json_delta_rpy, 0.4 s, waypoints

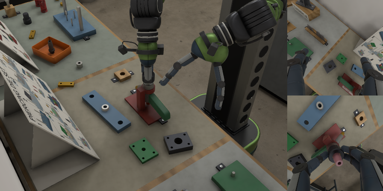R 585 169 144, -12 -16 -98, -56 -81 20, 32, tips 0 -24 144, 12 23 147, -12 26 147. L 611 391 252, 61 20 -77, 51 -84 19, 126, tips 0 75 145, 12 -74 147, -12 -74 147. Base. Camera 1070 819 823, -43 -59 -69, -81 59 0

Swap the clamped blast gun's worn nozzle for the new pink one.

{"right": {"position": {"x": 0.5, "y": 0.9, "z": -2.0}, "rotation": {"roll": -0.1, "pitch": -0.3, "yaw": -3.7}, "grip": 0.34, "thumb": {"thumb_x": 0.0, "thumb_y": -6.0, "thumb_z": 0.5}, "index": {"index_x": 0.0, "index_y": 6.6, "index_z": -0.5}, "middle": {"middle_x": 0.0, "middle_y": 5.2, "middle_z": -0.5}}, "left": {"position": {"x": 0.4, "y": 0.4, "z": -0.5}, "rotation": {"roll": -0.1, "pitch": 0.1, "yaw": 0.0}}, "base": {"forward": -0.1, "left": 0.0, "turn_left": 0.0}}
